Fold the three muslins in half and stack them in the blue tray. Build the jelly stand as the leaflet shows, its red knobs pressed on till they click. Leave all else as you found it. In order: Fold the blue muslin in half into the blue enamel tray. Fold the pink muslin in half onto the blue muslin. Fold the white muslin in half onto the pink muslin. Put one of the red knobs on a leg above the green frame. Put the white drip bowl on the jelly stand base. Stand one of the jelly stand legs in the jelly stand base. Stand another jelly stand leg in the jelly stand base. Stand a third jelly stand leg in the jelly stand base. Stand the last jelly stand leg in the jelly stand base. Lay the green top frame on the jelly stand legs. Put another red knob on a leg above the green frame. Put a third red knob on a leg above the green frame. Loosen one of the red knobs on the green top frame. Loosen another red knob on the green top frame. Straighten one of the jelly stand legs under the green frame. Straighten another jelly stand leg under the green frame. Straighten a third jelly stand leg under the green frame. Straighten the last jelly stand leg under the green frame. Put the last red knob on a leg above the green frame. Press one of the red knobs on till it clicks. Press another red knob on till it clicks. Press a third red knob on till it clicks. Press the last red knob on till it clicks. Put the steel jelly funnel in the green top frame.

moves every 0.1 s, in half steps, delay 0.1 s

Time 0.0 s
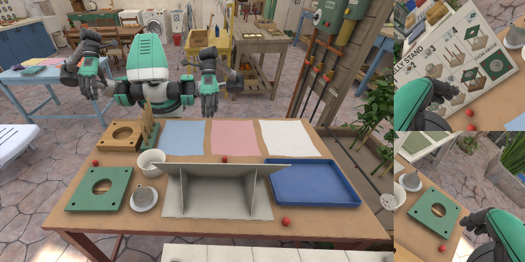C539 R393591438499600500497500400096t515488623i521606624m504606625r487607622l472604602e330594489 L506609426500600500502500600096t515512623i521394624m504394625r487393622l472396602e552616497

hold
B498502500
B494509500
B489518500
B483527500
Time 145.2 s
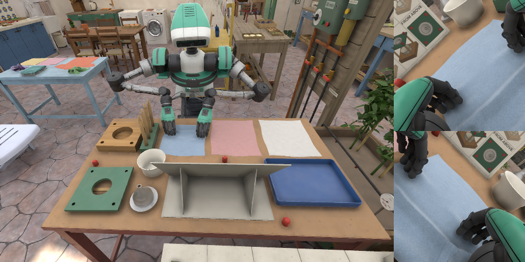C539 R461669465502600495517494402062t516510625i521586625m504586625r488587622l473585610e374618520 L501669459494600496529506596063t514491625i521414626m504413625r488414622l472411609e593638509

R498502518t500493500 L501504513t501506499
R498502516 L502504512
R499502513t499493499 L502502510
R499504509 L501502508t501506500
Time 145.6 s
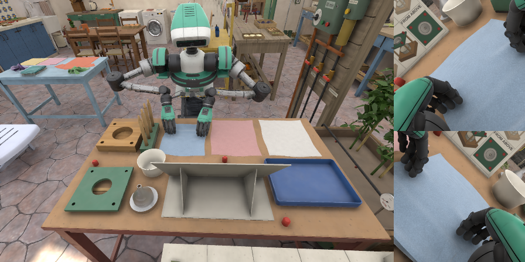C539 R460669467502600495517494402064t515508625i521586625m504586625r488587622l473585610e373618521 L501669460494600496529506596064t514492624i521414626m504413625r488414622l472411609e593638510

R500498504 L500498504t501505500
R499490503 L501488502
R496478495502502499500t500497500 L499476496501498502500t501503500
R494466485504506500500t500503500 L497466486504496500500t500498500
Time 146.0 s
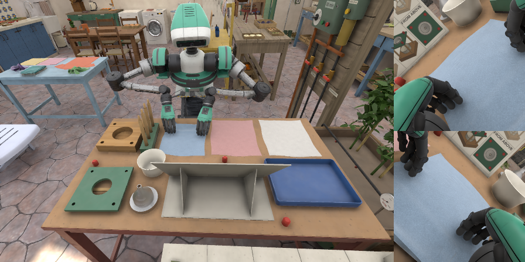C539 R460668468502600495517495402069t514502624i521586625m504586625r488587622l473585610e373618521 L502668461494600496529506596069t515497624i521414626m504413625r488414622l472411609e594638510

R489462472504510500500t500505500 L497466475506492498500t500496500e480484469
R487466460504512500500e508480482 L498466467504490494500t500496500
R483474455504512500500 L497474465504490494500
R485482454503512501500 L495480465503490497500
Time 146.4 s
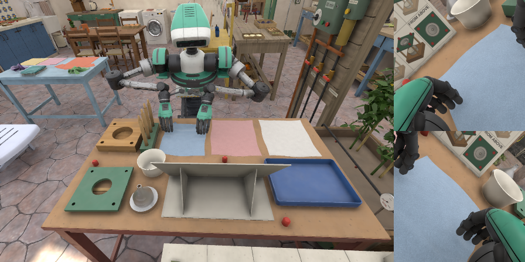C539 R457661461502600499509499400065t515507624i521586625m504586625r488587622l473586610e374614518 L501661455496600499523502597065t515494624i521414626m504413625r488414622l472411609e589634503

R490490468502508499500 L497490475502492499500
R494496485500504500500
R499498496 L501500497
hold
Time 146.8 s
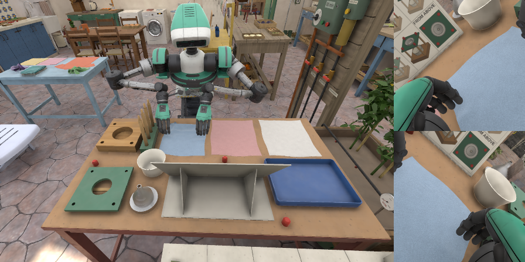C539 R456659457502600500505499400064t515507624i521586625m504586625r488587622l473586610e375614517 L500659452496600500519501598065t516494624i521414626m504413625r488414622l472411609e586634501

hold
R500506500500502500500 L501506502
R498512501 L501512502500498500500
R496522500500504500500 L501520504
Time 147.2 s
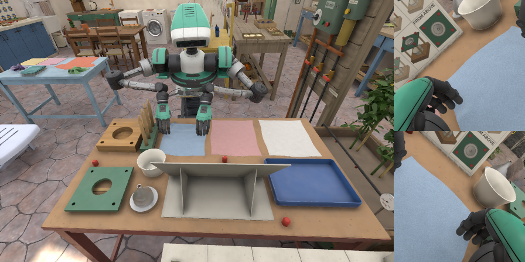C539 R456660457502600499504499400064t515507624i521586625m504586625r488587622l473586610e375614517 L501661452497600500519501598065t516494624i521414626m504413625r488414622l472411609e587635502

R496526500500504500500 L503526503
R497524499499504498500 L503524503500498500500
R497516499 L503518501
R498510501500502500500
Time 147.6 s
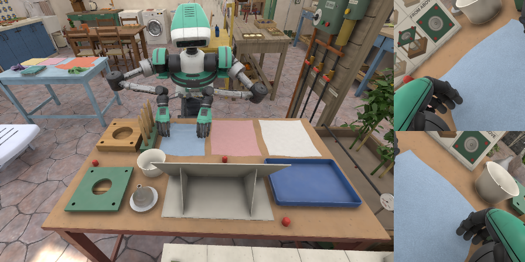C539 R455665456503600499502499400064t515507624i521586625m504586625r488587622l473586610e375616517 L501665452497600500518501598065t516494624i521414626m504413625r488414622l472411609e587636503

hold
hold
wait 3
L498498501
hold
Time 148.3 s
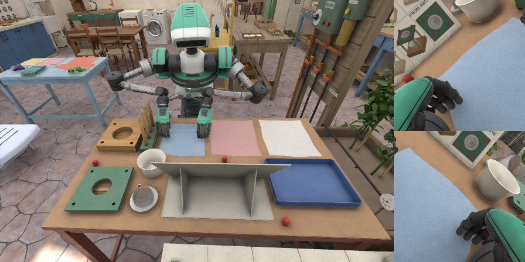C539 R455666456502600499501499400064t515507624i521586625m504586625r488587622l473586610e375616517 L501666452497600500518501598065t516494624i521414626m504413625r488414622l472411609e587637503

hold
hold
R500508500 L503510501
R500516500 L503518501
R500518500 L503520501
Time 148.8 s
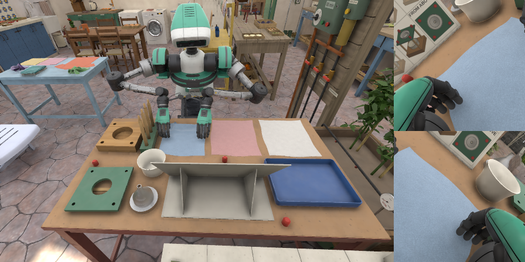C539 R455667456502600499501499400064t515507624i521586625m504586625r488587622l473586610e375616517 L501667453497600500518500598065t516494624i521414626m504413625r488414622l472411609e587637503

R500514500 L500514500
R500510500 L500510500
R500508500 L500508500
R500504500
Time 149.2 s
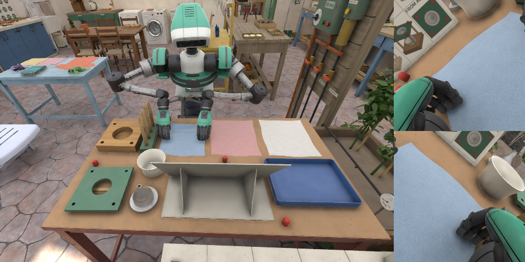C539 R455669456502600499501499400064t515507624i521586625m504586625r488587622l473586610e375618517 L501669452497600500518501598065t516494624i521414626m504414625r488414622l472411609e588638504

L501504502
L500504500500500500500
R500502500502500499500
hold
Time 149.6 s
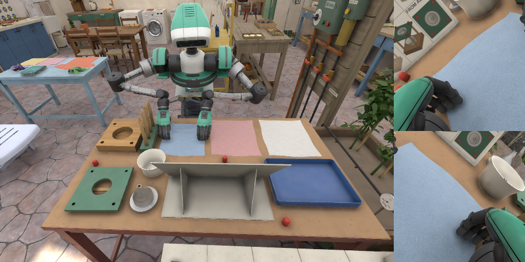C539 R455670456502600499501499400064t515507624i521586625m504587625r488587622l473586610e375618517 L501670452496600499518501598065t515494624i521414626m504414625r488414622l472411609e588638505

Lt499499500m499500501
Rt500507500i500494500m500495500r500495500l499500499 Lt499494501i500505500m500505501r500505500l500507500
R500504500l499500499
Ri500495500r500495500l499501499 L501504502t500495500i500505500r500505500l500506500
Rt500505500i500495500m500495500r500495500l499503498 Lt500497500i500505500m500505500r500505500l500506500
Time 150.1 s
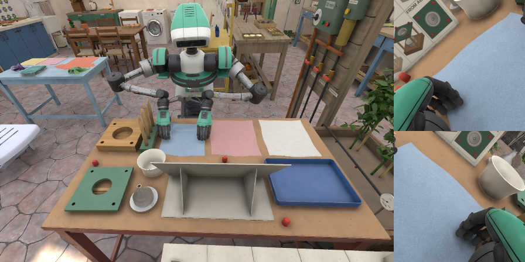C539 R455670456502600499501499400057t515512624i521581625m504586625r488582622l473583611e375618517 L501669452496600499518502598060t515491625i521418626m504415626r488418622l472418609e588638504

Ri500495500r500495500 Lt500497500i500505500m500502500r500505500l500507500
Ri500495500m500500501r500495500l499505498 Lt500496500i500505500m500501500r500505500l500506500
Rt500505500i500495500r500495500l499508498 Li500505500r500505500l500506500
Ri500495500r500495500 Lt500496500i500505500m500501500r500505500l500506500
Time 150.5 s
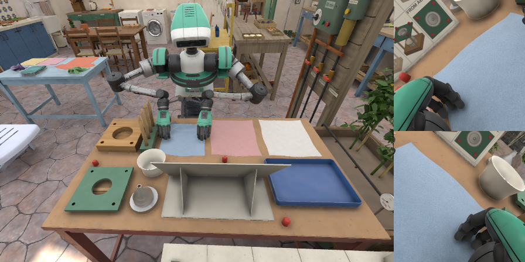C539 R455670456502600499501499400050t515515624i521575625m504585625r488576622l473583611e375618517 L501669452496600499518502598054t515488625i521424626m504414626r488424622l472425609e588638505

Rt500504500i500496500r500495500 Lt500495500i500506500m500501500r500505500l500506500
Rt500504500i500496500r500495500 Li500506500r500505500l500505500
Ri500496500r500495500 Lt500495500i500506500m500501500r500505500l500505500
Rt500504500i500496500r500495500 Lt500494500i500506500r500505500l500505500
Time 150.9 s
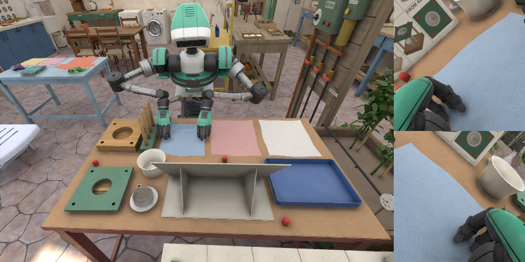C539 R455669456502600499501499400044t515519624i521570625m504586625r488570622l472590609e375618517 L501669453496600499518501598050t515487625i521431626m504413625r488430622l472433609e588638505

Ri500496500r500495500 Li500506500m500501500r500505500l500505500
Rt500503500i500496500r500495500 Lt500493500i500506500r500505500l500505500
Rt500504500i500496500m500499500r500495500 L499506498t500492500i500506500m500501500r500505500l500505500
Ri500496500r500495500 Lt500497499i500506500r500505500l501505500
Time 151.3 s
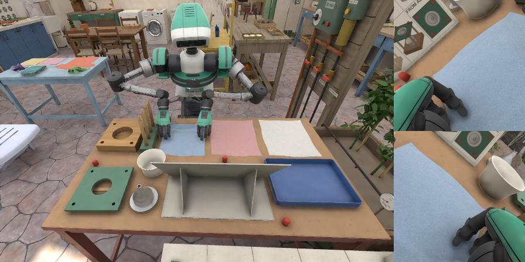C539 R455669456502600499501499400040t515521624i521564625m504586626r488564622l472590609e375618517 L501669453497600499518501598045t515486625i521439626m504412625r488437622l472439609e588638504

Rt500504500i500496500r500495500 Li500506500r500505500l501505500
Rt500505500i500495500m500499500r500495500 Li500506499m500501500r500505500l500505500
Ri500495500r500494500 Li500507499r500505500l500504500
Rt500501500i500495500r500494500 Li500507499m500499500r500505500l500505500
